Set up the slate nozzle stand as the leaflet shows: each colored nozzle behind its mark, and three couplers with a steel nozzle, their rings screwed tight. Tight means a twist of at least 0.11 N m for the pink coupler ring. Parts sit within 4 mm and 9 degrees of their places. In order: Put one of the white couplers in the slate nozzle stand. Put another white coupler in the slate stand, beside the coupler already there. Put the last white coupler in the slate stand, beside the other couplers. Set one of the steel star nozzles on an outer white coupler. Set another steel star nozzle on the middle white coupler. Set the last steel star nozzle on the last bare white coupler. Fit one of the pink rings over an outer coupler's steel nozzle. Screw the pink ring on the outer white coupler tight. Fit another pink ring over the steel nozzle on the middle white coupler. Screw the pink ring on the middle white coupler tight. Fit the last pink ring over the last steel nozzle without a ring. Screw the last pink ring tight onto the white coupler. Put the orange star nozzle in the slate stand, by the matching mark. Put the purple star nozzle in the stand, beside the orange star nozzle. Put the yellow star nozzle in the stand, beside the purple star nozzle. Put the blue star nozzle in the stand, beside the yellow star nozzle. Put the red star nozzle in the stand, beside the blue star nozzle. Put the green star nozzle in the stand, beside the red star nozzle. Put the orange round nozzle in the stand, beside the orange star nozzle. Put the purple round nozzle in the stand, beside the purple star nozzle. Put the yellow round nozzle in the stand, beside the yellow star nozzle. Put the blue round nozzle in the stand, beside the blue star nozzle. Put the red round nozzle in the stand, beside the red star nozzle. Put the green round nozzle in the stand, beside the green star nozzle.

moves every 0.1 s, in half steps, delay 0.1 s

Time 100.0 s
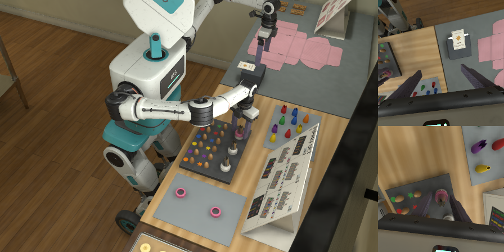C546 R559796530500600500569500427057e510712476 L590750614500600500545500589128e531689660

R497470497
R488448485500498500500
R473430467500496500500
R458432451500486500500e467450442
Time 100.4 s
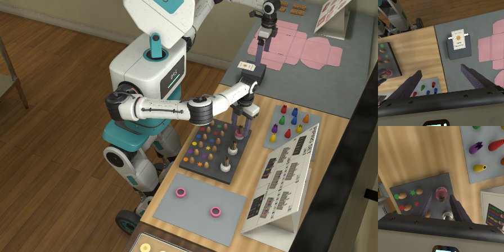C546 R558790529500600500569500428057e509709474 L590750614500600500545500589128e531690660

R447450439500476500500e459460429
R441470431499468502500e455476423
R439484430499464502500
R439494430499464502500
